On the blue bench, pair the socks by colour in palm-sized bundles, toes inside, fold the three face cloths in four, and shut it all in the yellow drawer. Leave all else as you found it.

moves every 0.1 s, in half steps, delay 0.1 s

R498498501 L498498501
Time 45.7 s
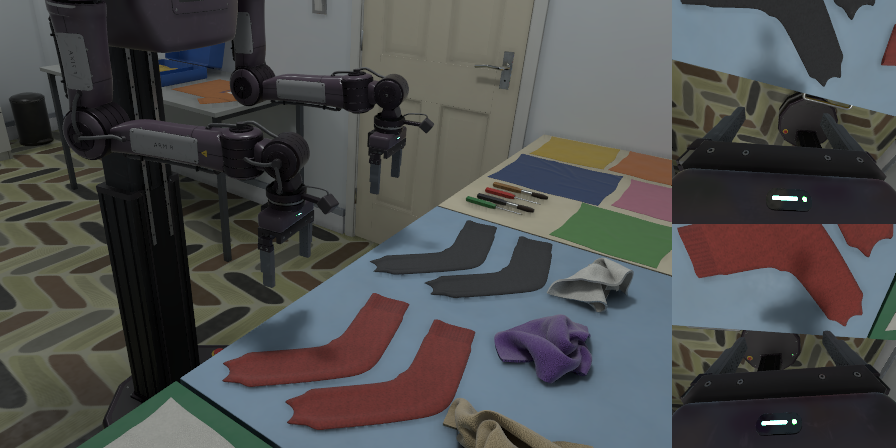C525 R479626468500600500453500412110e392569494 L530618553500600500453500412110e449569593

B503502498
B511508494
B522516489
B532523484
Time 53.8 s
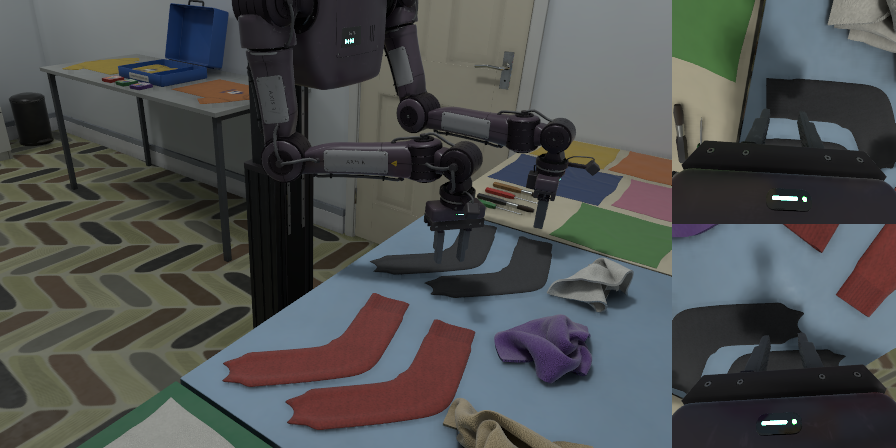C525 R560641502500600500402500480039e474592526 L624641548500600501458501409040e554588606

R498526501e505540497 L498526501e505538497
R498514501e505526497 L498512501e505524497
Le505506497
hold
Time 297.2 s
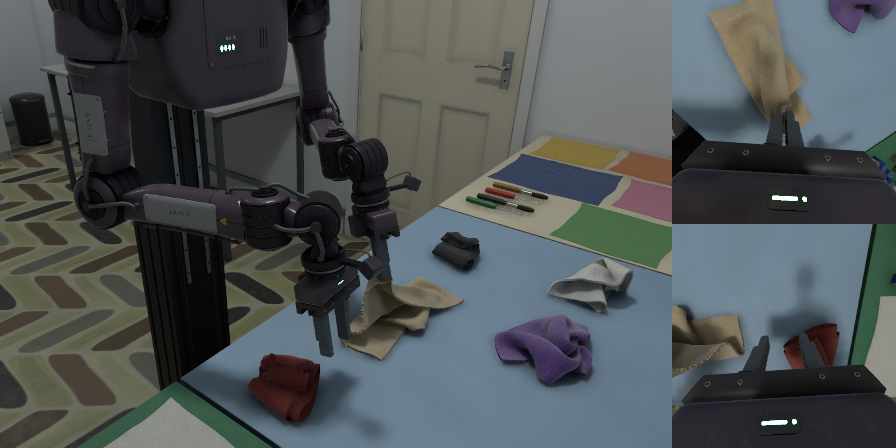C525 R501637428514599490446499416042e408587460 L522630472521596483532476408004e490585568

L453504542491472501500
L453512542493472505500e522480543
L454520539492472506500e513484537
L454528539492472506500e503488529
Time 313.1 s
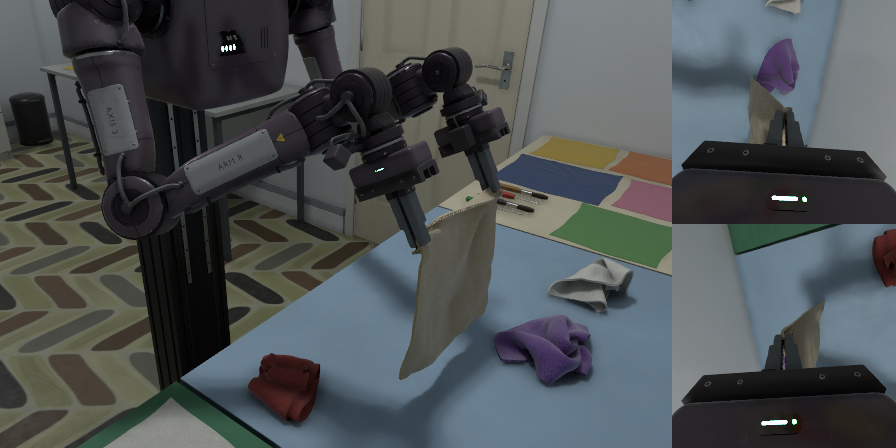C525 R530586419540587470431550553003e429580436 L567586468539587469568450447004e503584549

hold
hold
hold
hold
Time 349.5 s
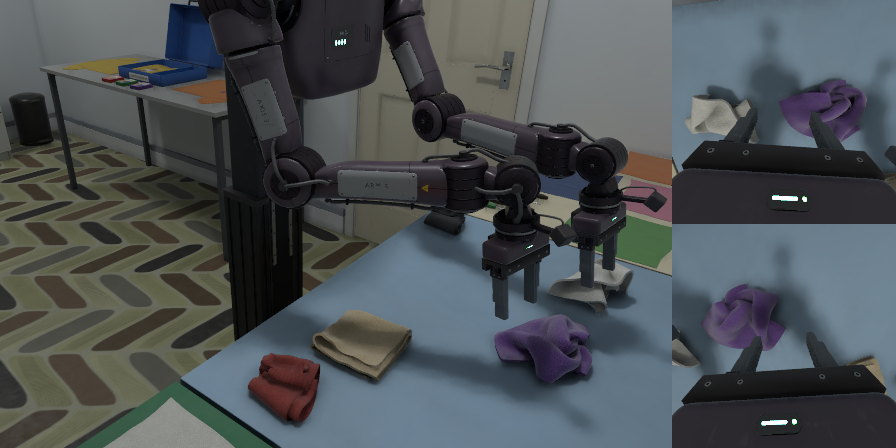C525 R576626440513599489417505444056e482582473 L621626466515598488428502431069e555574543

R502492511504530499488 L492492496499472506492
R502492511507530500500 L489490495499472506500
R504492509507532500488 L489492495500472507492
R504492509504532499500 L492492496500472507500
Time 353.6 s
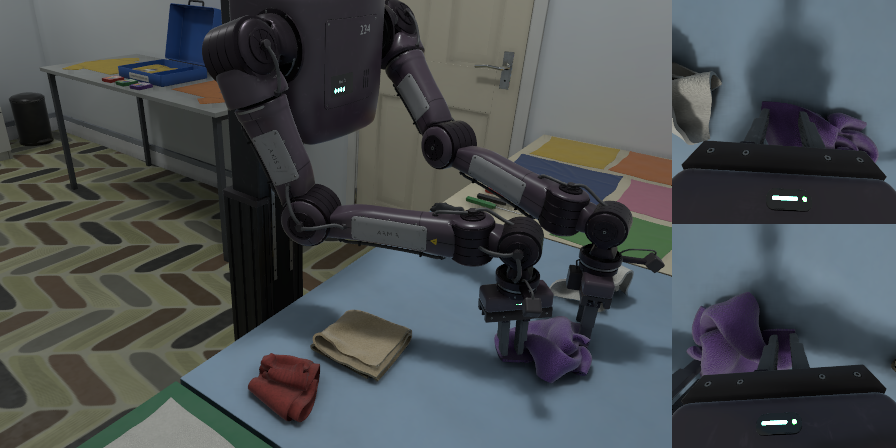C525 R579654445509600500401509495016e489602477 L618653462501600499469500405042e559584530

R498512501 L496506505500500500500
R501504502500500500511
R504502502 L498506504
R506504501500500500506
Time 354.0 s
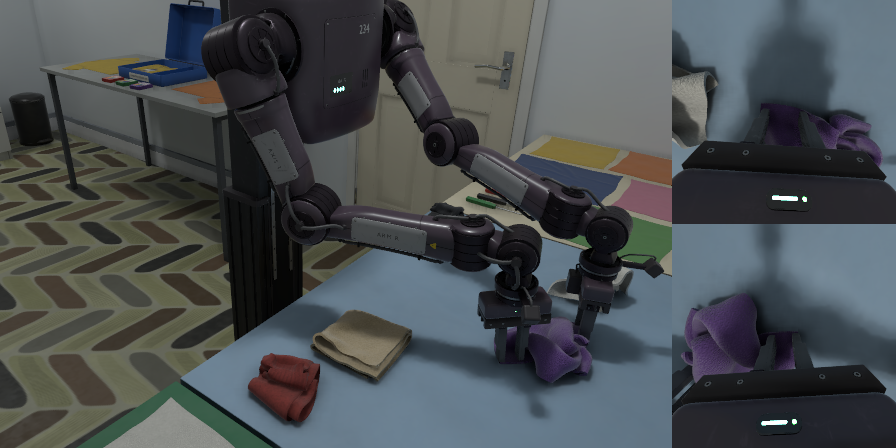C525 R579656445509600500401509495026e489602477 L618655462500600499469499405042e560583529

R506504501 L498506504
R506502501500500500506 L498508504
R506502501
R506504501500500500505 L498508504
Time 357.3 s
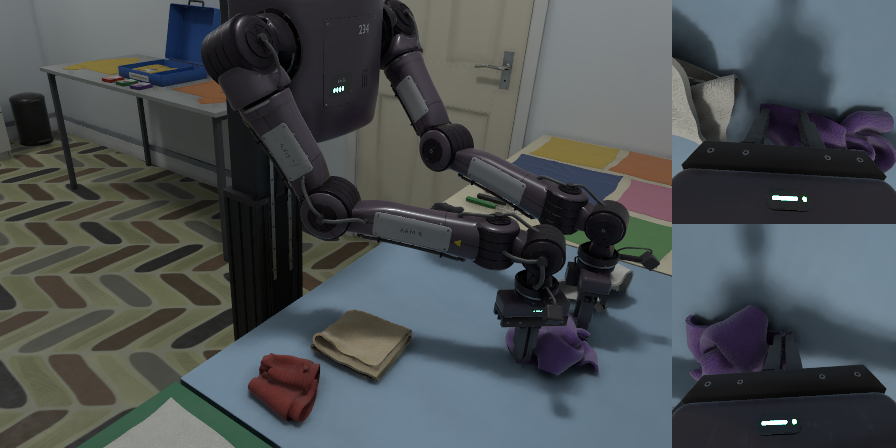C525 R584656445501600500400501495004e498597474 L620656470500600500468500405042e559588535

hold
L498506504502500499493
L497506502502500499490
hold
L497506499
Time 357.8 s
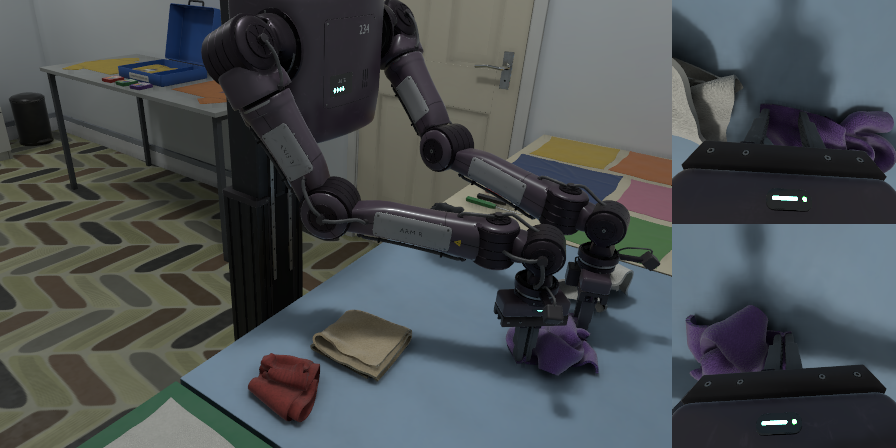C525 R584656445501600500400501495004e498597474 L620656470500600500468500405042e559588535

L497506499502500499490
L497506502502500499490
L497506502
L497506502500498500490
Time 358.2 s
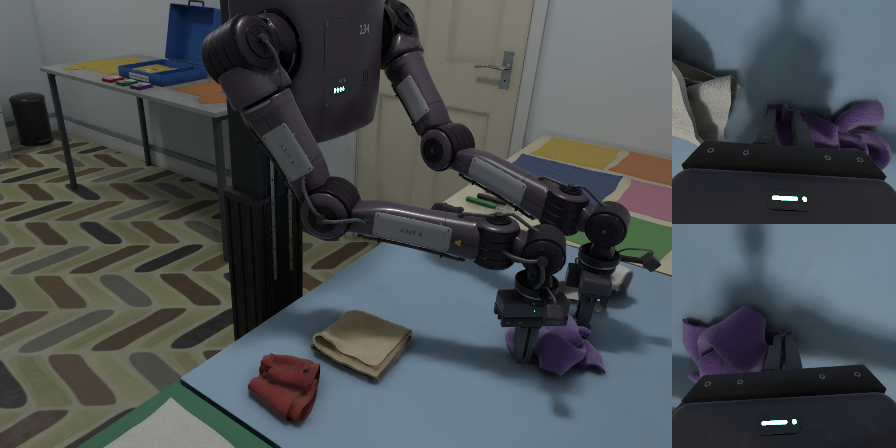C525 R584656445501600500400501495004e498597474 L620655469500600500468500405022e559588535

L497506502500498500490
L497506502502500499497
hold
L497506502500500500496
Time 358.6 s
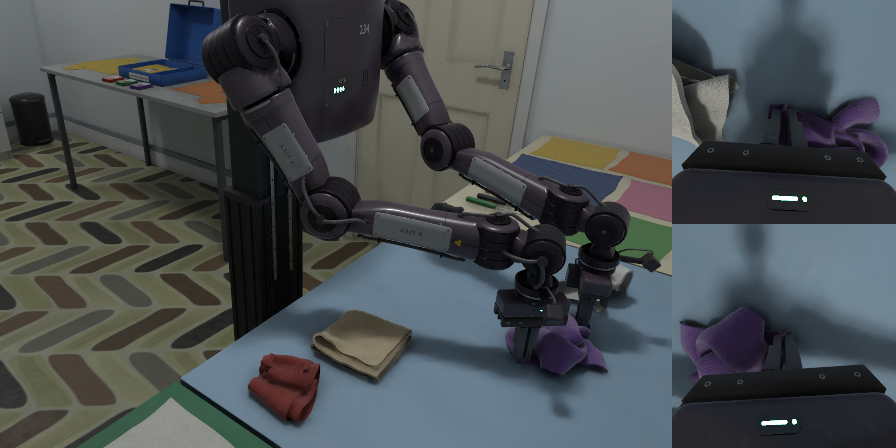C525 R584656445501600500400501495004e497597474 L620656469500600500469500405011e559588534

L496506501
hold
L496506501
hold
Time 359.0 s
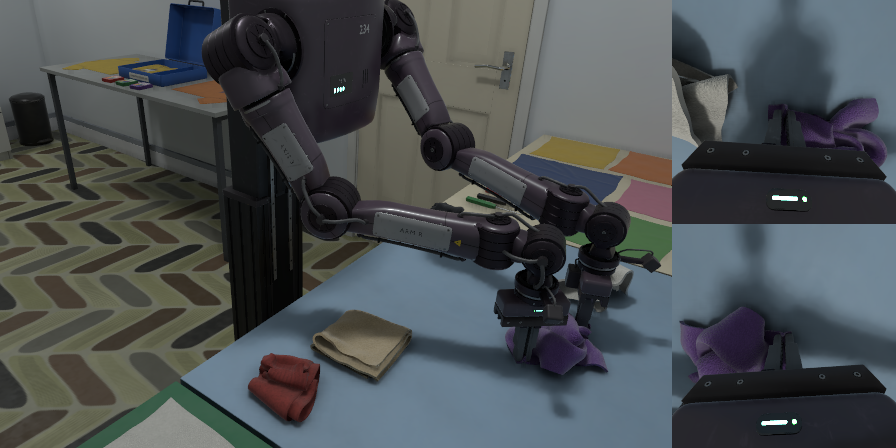C525 R584656445501600500400501495004e497597474 L620655468500600500469500405007e559587534

L496506501
hold
hold
R496482498498502497500 L499484506498494497500
R493462493494504495500 L500462510495488493500
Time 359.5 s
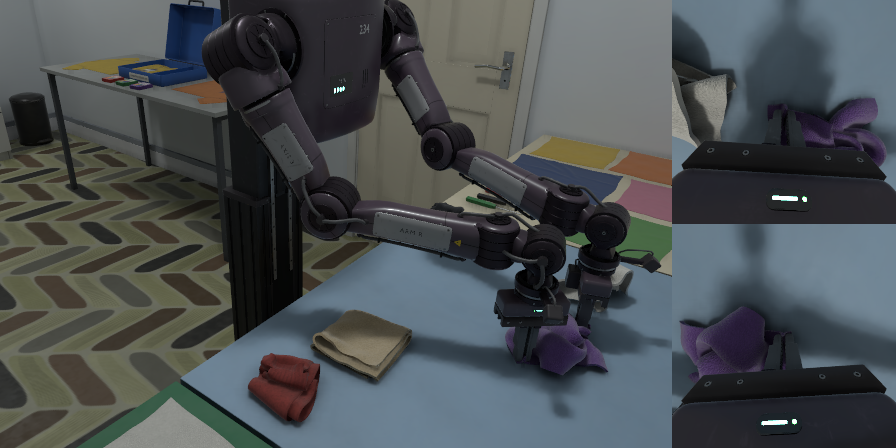C525 R584656445501600500400501495004e497597474 L620655468500600500469500405007e559587534

R489450491493508493500 L500448514492480491500
R486450490493512490500 L499446520489474491500
R485450489494512487500 L499450523490470492500
R485452486494512487500 L499454523490470492500
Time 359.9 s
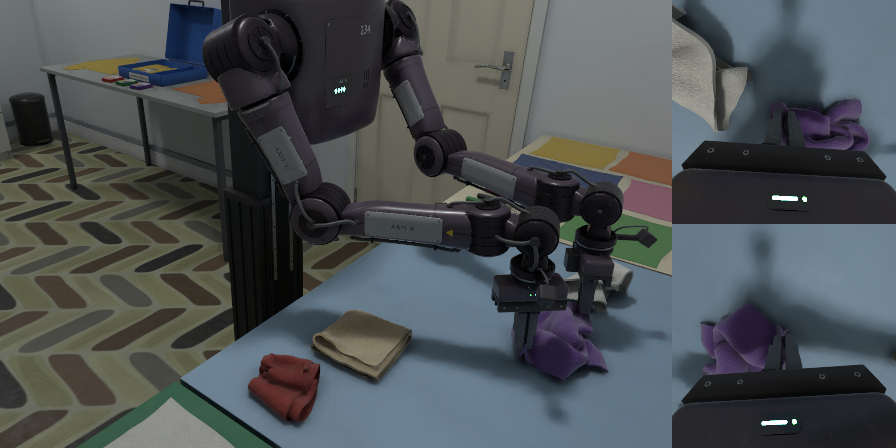C525 R582647443507600495400507501004e492600474 L620646471506600494483495402007e556593540

R487454485492514488500 L496458519490470492500
R487458487493514490500 L495460521490470492500
R488460489495514489500 L492462517488472493500
R490466492497516488500 L491466516489474495500
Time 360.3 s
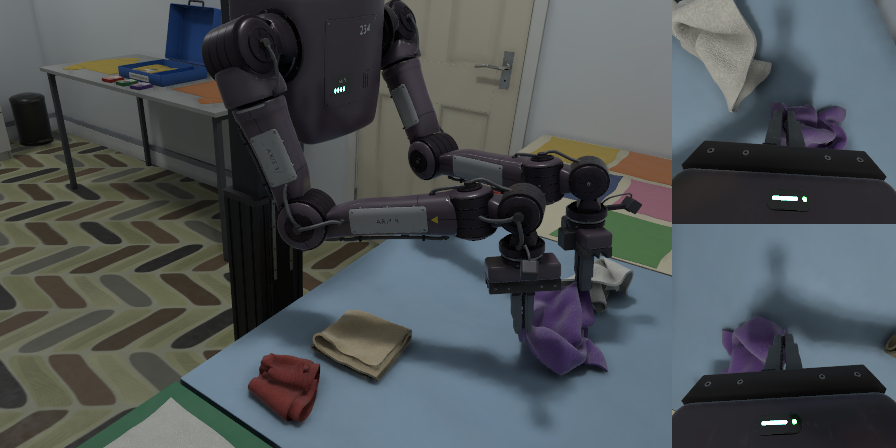C525 R580637440515598489402516510004e487602472 L620636475514598489505488401006e554598547

R491468494498516489500 L492468513489476498500
R492470496498516489500 L492470513489474498500
R491472497498516489500 L492472513488474496500
R491474497498516489500 L492472513488474496500
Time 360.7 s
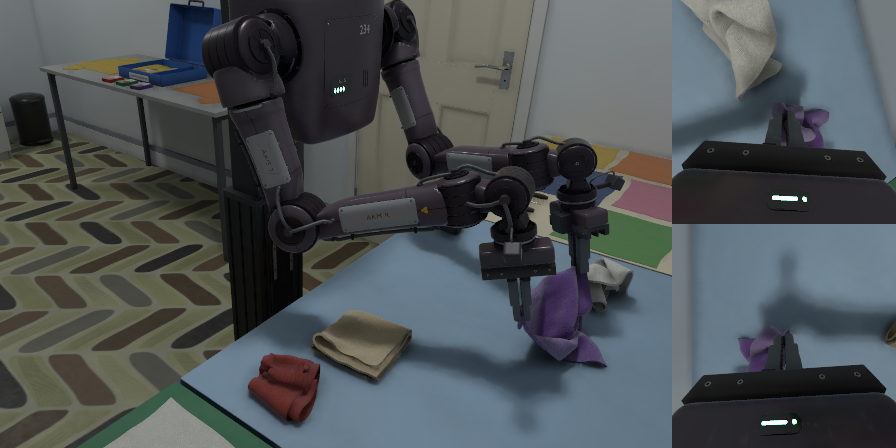C525 R578629438521596485405524521004e483603471 L618629478520597483525478405006e554600552

R491472497498516489500 L489472512489474498500
R492472498498516489500 L491472511489474498500
R493470500498516489500 L491470511489474498500
R492470498498516489500 L489468512488474496500
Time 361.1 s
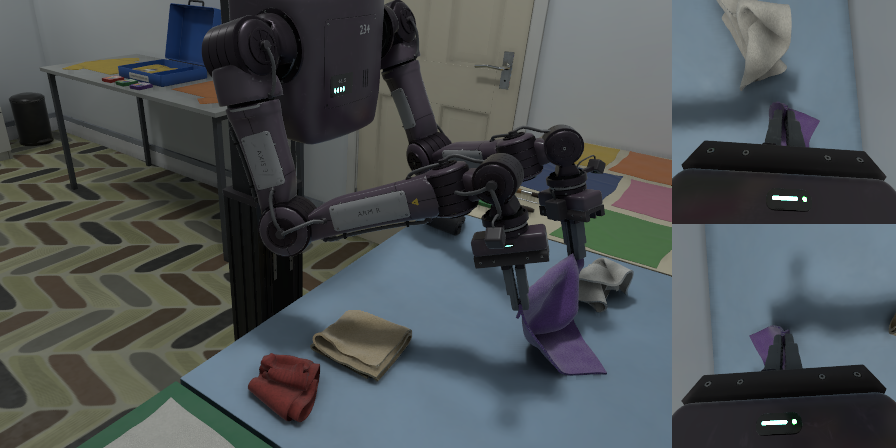C525 R576623438527594480411532532004e479604469 L616623480526594479542469415006e555601557

R493466500498516487500 L487466513486476497500
R491464501499518484500 L487466513484476499500
R491464501499518484500 L486464512483476497500
R493464500500518486500 L486462512483476497500
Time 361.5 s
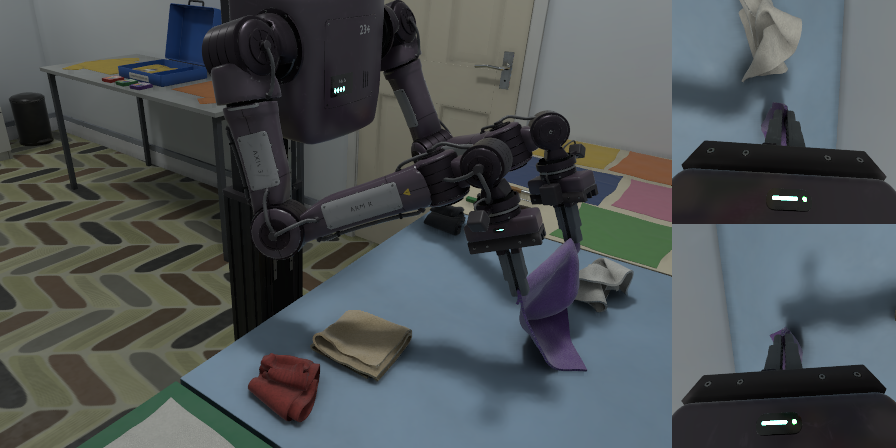C525 R575616437533591475419541542004e476604465 L614616483532591474557460428006e559601564

R494462502500518486500 L487460513484476499500
R494462502498516487500 L487462513484478499490
R496476501499510491500 L491476508490486500500
hold
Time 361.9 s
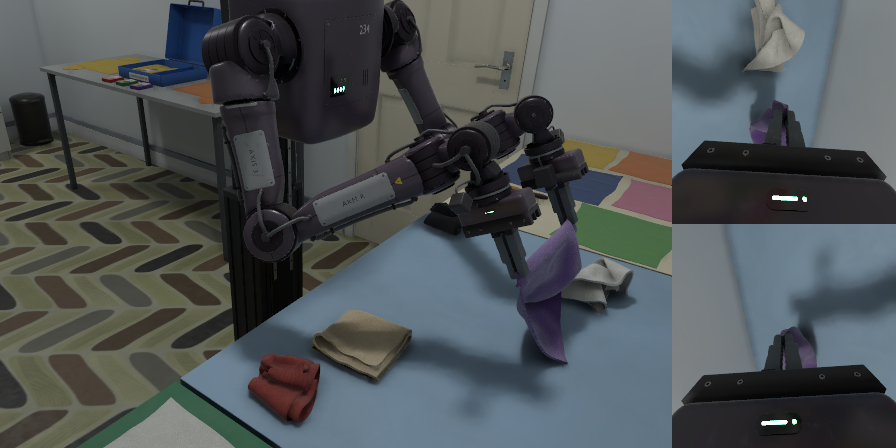C525 R573608437539587470430550552003e473603460 L611608486539587470567451445006e564599570

hold
hold
R498498501
hold
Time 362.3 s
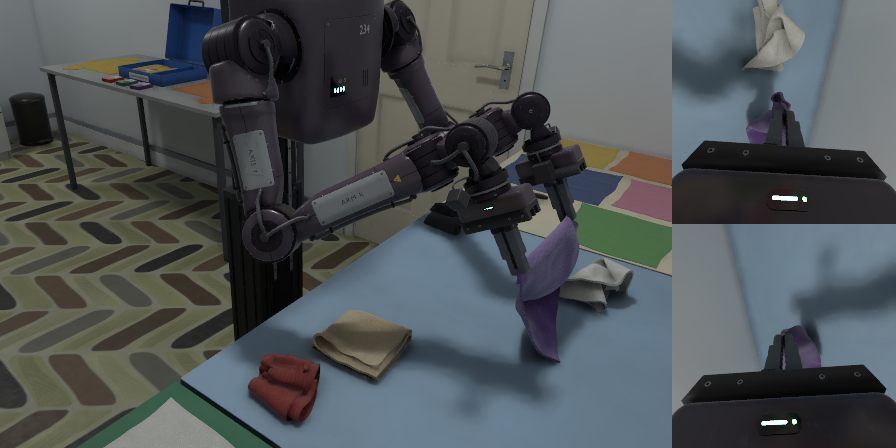C525 R573607437540586470431550553003e473602460 L611607486539587469569450447005e565598571

hold
hold
hold
R497492499e503496508 L498492501e504490495
R498478501e503482508 L498478501e504476495
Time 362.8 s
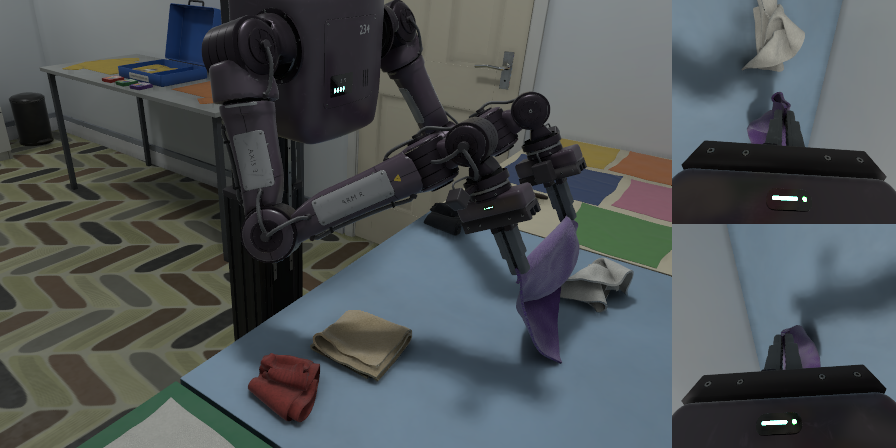C525 R573607437540586470431550553003e473602460 L611607486539587469569450447005e565598571

R497462502e504466502 L498462501e501464497
R497450502e506458498 L497450502e503458498
R498450501e509458499 L497448502e505456497
R498454501e507460500 L498454501e501460494
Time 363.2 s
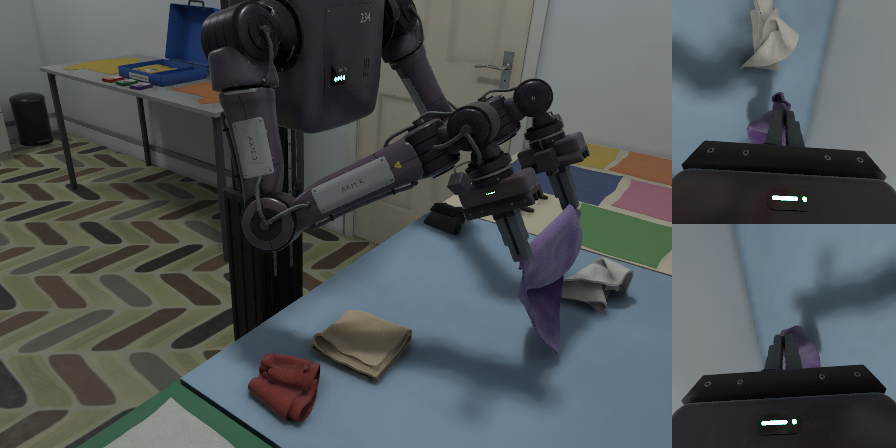C525 R573600437540586470431550553003e474596460 L611599486539587469568450447005e567591571

R498460501e504460502 L498460501e498462494
R498460501e504460502 L498460501e497462495
R497462499e504460502 L498460501e495462496
R497468499e501462504 L496466501e489466495
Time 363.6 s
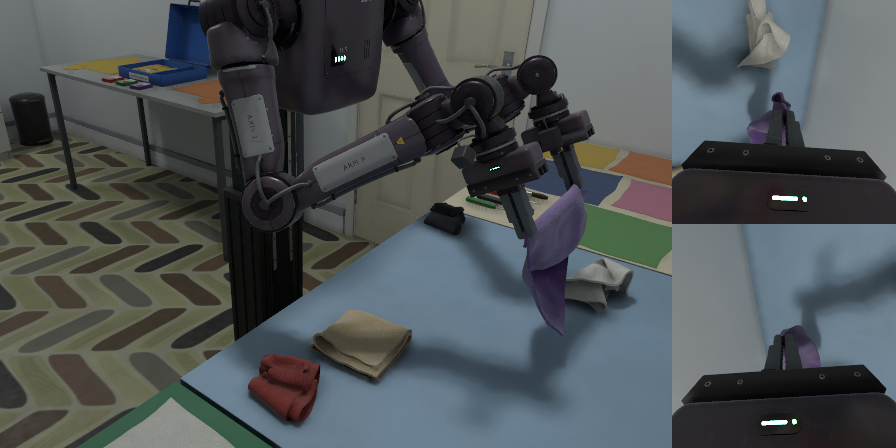C525 R573590437540587470431550553003e474587460 L611590486539587469569450447005e567582571

R498480501e499470506 L497480502e487476495
L498492501e491490494
Le497500495
hold
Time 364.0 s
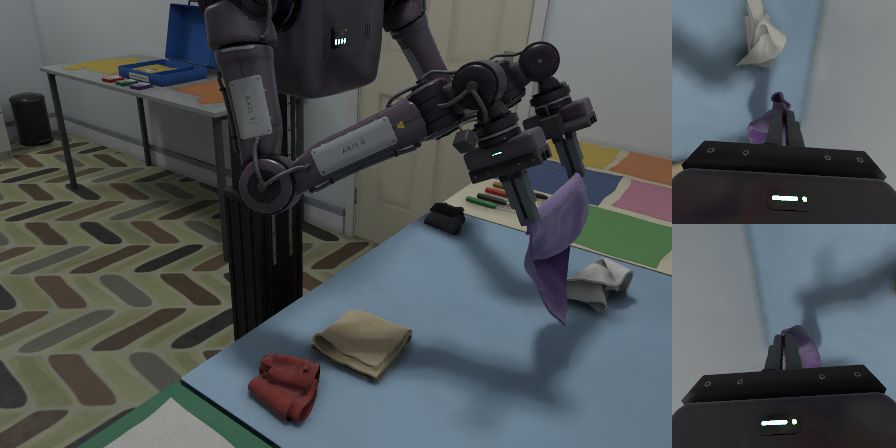C525 R573586438540586470431550553003e473581461 L611585486539587469569450447005e565576571

hold
hold
hold
B492500500
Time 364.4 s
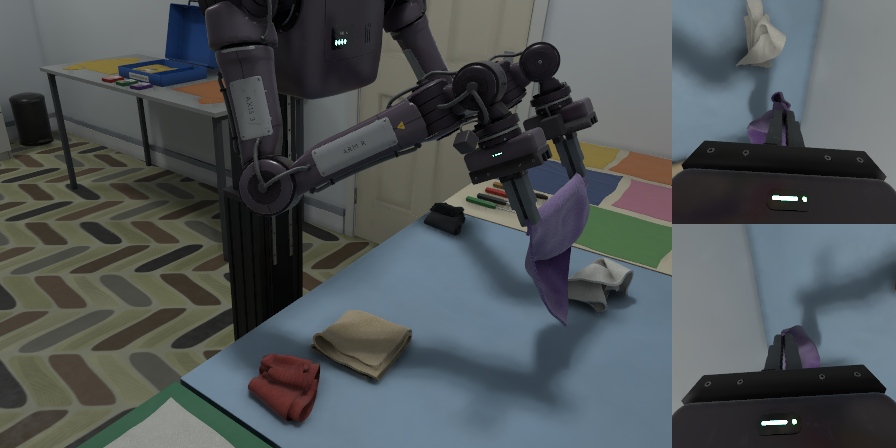C525 R574586437540586470431550553003e473581461 L611585486539587469569450447005e566576571

B477500500
B462500500
R485490510 B455500500
B456500500
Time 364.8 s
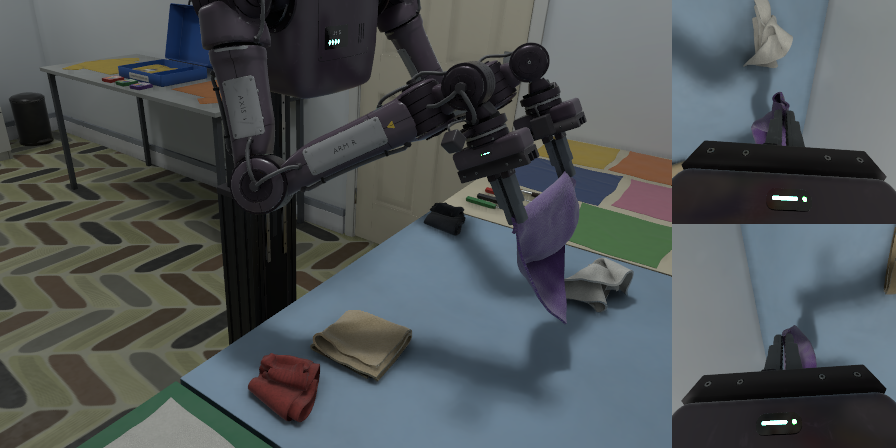C525 R568587442540587470431550553003e466581466 L605586490539587470569451447005e559576577

B466500500
B483500500
L514510488501498502500
L513508491
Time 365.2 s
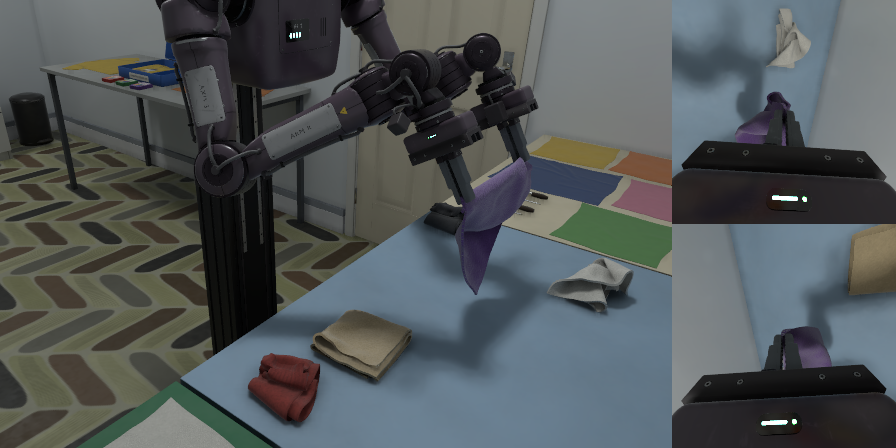C525 R552585453541586469432551552003e454581475 L590584502540586469568449447005e546577585

hold
hold
hold
hold
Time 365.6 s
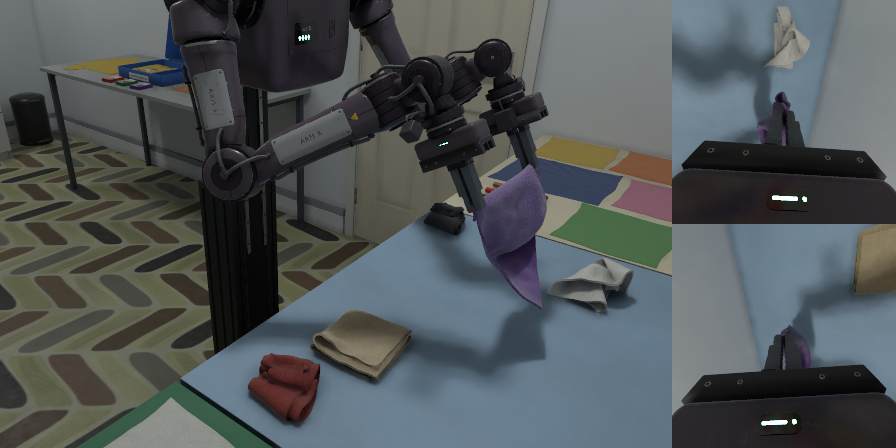C525 R556586451540587470431550553003e455581475 L593586499539587470569451447005e547576585

hold
hold
hold
L498498501
